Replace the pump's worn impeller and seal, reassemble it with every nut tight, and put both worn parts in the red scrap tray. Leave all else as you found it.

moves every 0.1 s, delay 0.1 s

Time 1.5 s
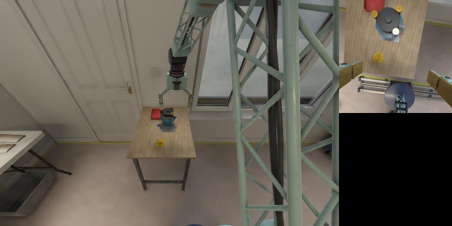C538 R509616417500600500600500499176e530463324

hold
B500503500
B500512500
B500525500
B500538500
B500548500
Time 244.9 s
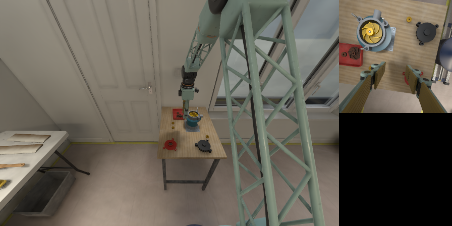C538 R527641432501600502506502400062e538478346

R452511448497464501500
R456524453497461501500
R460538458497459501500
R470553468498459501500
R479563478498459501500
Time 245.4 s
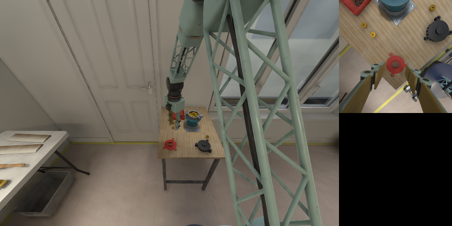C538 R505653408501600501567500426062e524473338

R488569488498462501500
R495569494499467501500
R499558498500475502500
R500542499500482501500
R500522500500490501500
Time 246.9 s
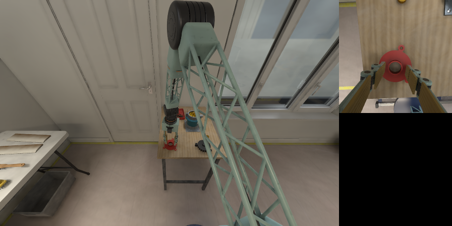C538 R500695404500600500598500481062e513500362

R500509500
R500504500
hold
hold
R500500500500500500474
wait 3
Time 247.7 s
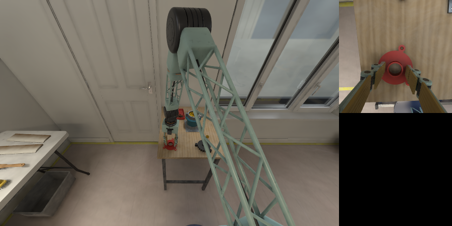C538 R500698404500600500598500481062e512503365

hold
hold
hold
hold
hold
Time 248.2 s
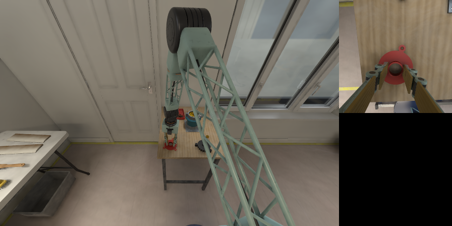C538 R500698404500600500598500481045e512503365

hold
R500485500
R500469500500499500500
R500450500500491500500
R500441500500482500500
R501435500499477500500
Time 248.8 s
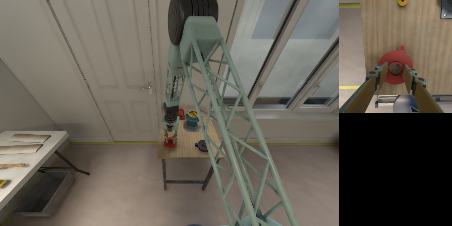C538 R500687404500600501599500486044e514494358

R503434503499475500500
R508438509498472500500
R515440516498469499500
R525448526499467499500
R532459535499467500500
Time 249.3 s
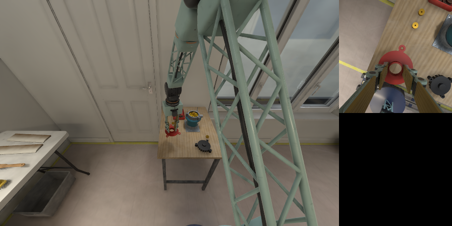C538 R503654407500600501594500533044e522474339

R539472542500468500500
R543484546500470499500
R545494548501472499500
R546499549501474499500
R547501550502475499500
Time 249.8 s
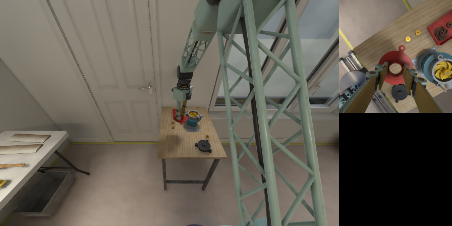C538 R523640427499600499563502578044e535475343

R547502550502476499500
R547502549502476499500
R546503548502475499500
R542504545503477499500
R536507538503480499500
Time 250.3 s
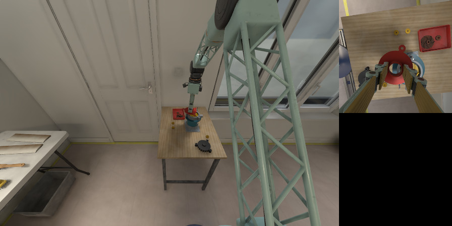C538 R546639452499600498523503597044e548488357

R522513523502486499500
R509518510502493499500
R502514502
hold
R500501499
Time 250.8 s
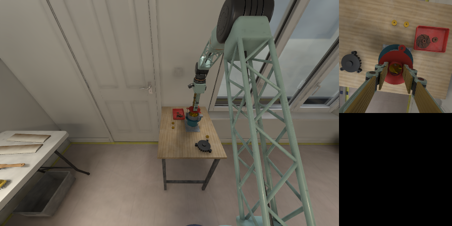C538 R556645463499600499502501600044e553496364

R500501500
hold
hold
hold
R500501500
R499503500500499500500
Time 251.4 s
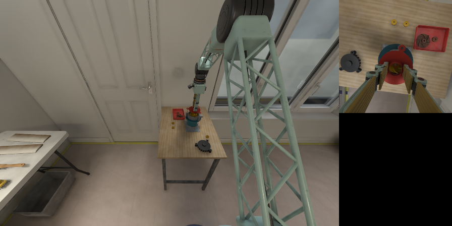C538 R556645462500600500502500600044e553495364

R499505500
R500506500
R501506500
R500506500
R500506500
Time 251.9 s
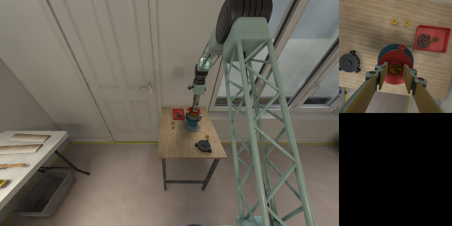C538 R556648462500600500501500600044e553497365

R500505500
R500506500
R500506500
R500506500
R500505500
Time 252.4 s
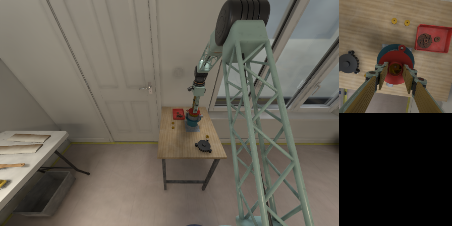C538 R556651462500600500501500600044e553498366

R500505500
R500506500
R500506500
R500506500
R500505500
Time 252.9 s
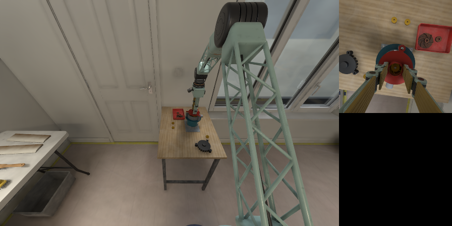C538 R556654463500600500501500600044e553500368

R500506500
R500506499
R500506499
R500505500
R500504501
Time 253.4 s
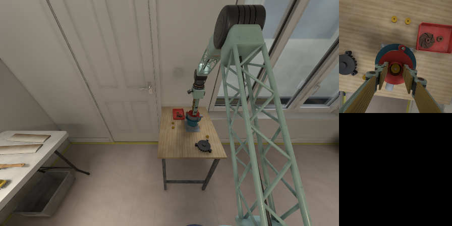C538 R556657462500600500501500600044e553501369

R500502500
hold
hold
R500501500500500500515
hold
hold
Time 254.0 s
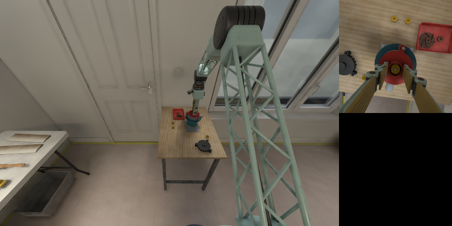C538 R556658462500600500501500600044e553501369

hold
hold
hold
R500498500
R500486500
R500472499500500500490
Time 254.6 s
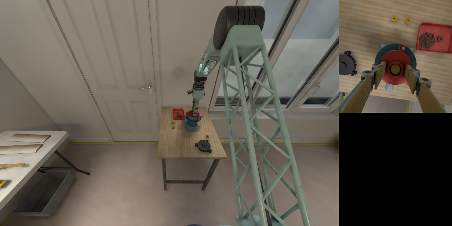C538 R556657462500600500501500600060e553501369

R502461492
R505461481
R510473461
R514489445
R516499435
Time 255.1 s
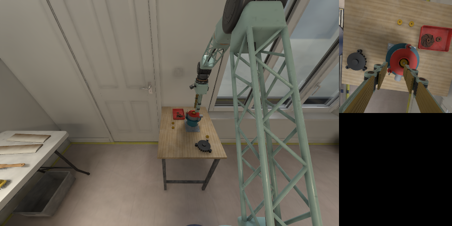C538 R559641451500600501501499600050e554489358

R516501433
R516503433
R516508434
R516518437
R515529443
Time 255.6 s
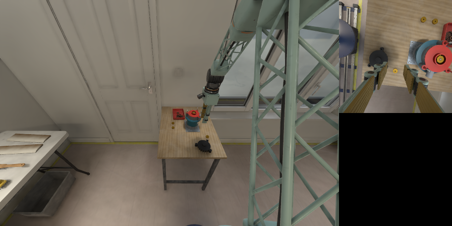C538 R567644418499600502501498600050e559472339

R511545454
R508556465
R505563479
R503563489
R501552496499500499500
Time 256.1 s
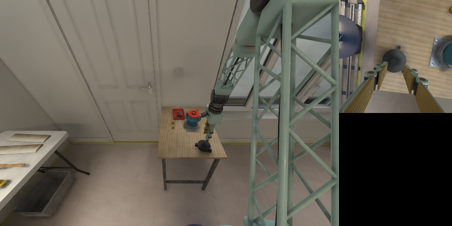C538 R571670399499600500501500600050e564477345

R500538498
R499519499
R500507500
hold
hold
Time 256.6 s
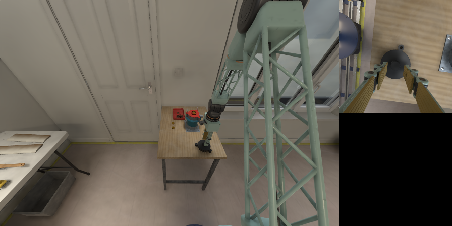C538 R572683398500600500501500600050e566489357

R500508500
R500515500
R500520500
R500517500
R500513500
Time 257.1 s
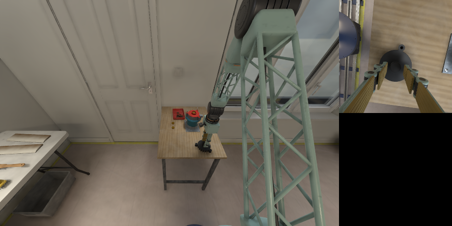C538 R572689398500600500501500600050e566492360

R500509500
R500504500
hold
hold
R500500499500500500474
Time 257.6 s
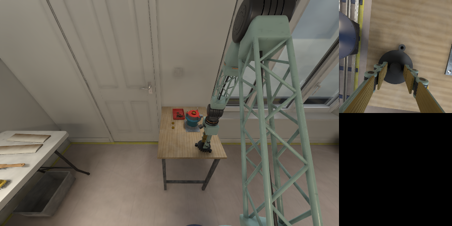C538 R572693398500600500501500600050e567496363

R500500500
hold
hold
hold
hold
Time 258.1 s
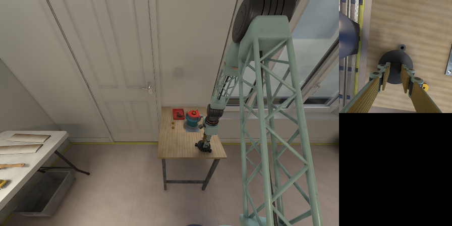C538 R572693398500600500501500600032e567496363

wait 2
R500485500
R500469500
R500450499
R500442500
R499435501
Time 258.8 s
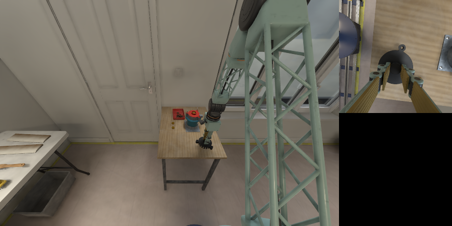C538 R572678398500600501501499600032e565487355

R499435504
R497438512
R495440521
R492448534
R490458544
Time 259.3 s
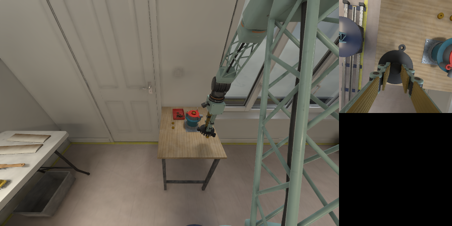C538 R570646404500600500501500600032e561468334

R487471555
R485482561
R485492565
R485499565
R484501565
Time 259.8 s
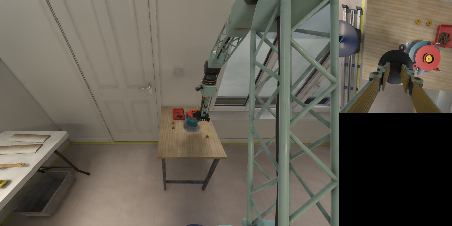C538 R563634433500600497501503600032e557474341

R484502564
R486504559
R488508550
R493514530
R497517512
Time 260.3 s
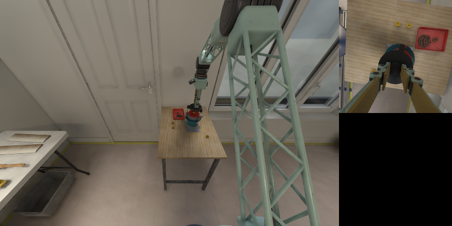C538 R556636461500600497501503600032e553491360

R500513503
hold
hold
hold
hold
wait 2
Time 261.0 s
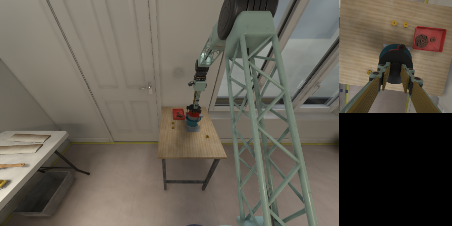C538 R556640463500600500501500600032e553493362

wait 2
R500501500
hold
R500503500
R500504500
R500506500
R500506499
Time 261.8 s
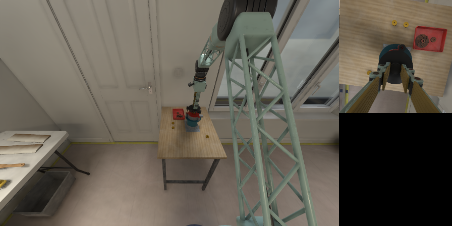C538 R556641463500600500501500600032e553494363

R500505499
R500505500
R500505500
R500506500
R500505500
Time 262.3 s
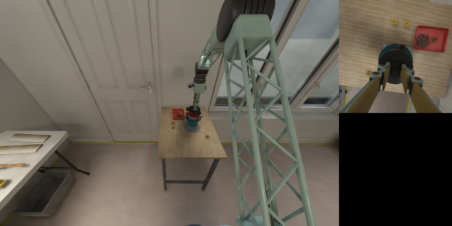C538 R556644462500600500501500600032e553495364

R500505501
R500506500
R500506500
R500506500
R500506500
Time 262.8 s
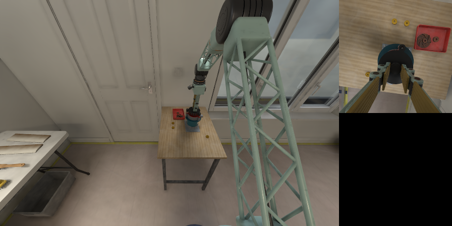C538 R556647462500600500501500600032e553496365

R500506500
R500506500
R500505500
R500506500
R500504500
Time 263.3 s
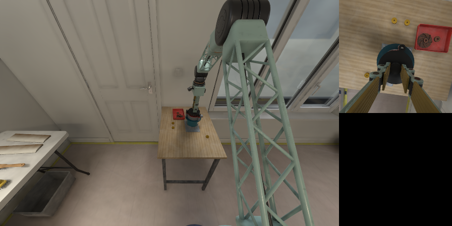C538 R556650462500600500501500600032e553498366

hold
hold
R500501500500500500518
hold
hold
hold
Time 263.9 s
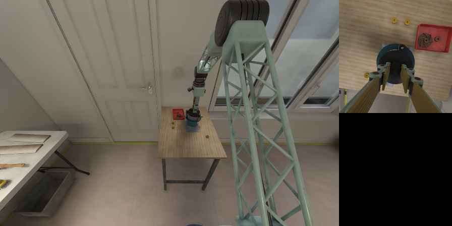C538 R556651462500600500501500600037e553498367

hold
hold
R499492500
R498478500500498500500
R485471498500495500494
R462478493500492500500
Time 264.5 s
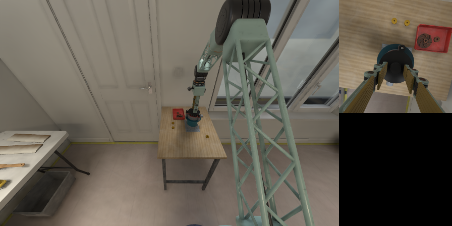C538 R556648462500600500500500600050e553496365

R442491491500490500500
R434497489500488499500
R434504489499488500500
R435511489499488501500
R442524490499487501500
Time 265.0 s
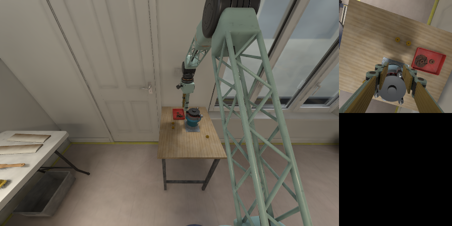C538 R529642458501600500482500598044e538492361

R452540491500485501500
R467555494500486501500
R482562497500487502500
R494565499500488502500
R500567500500489502500
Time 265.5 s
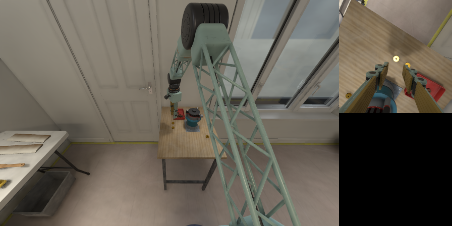C538 R507663455502600500459501591044e524502367

R501559500501491501500
R501546500501493501500
R501527499501496501500
R501511500
hold
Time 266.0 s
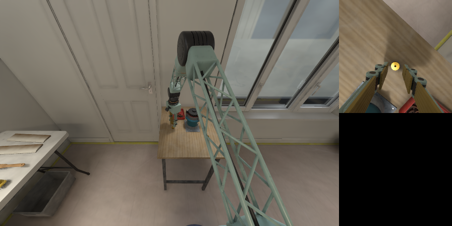C538 R507689454500600499446501584044e522517378

R501500500501500500500
hold
hold
R500507500
R500515500
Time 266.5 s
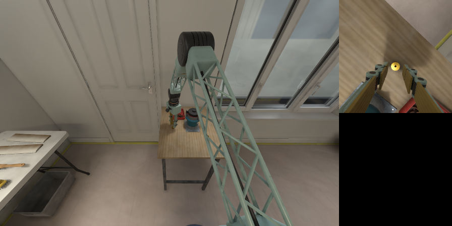C538 R507690454500600500446500584044e522517378

R501520501
R501517501
R500512500
R500509500
R500504500
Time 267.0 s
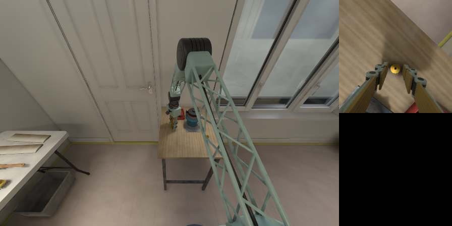C538 R507698455500600500446500584044e522523381

hold
hold
R500500500500500500474
hold
hold
hold
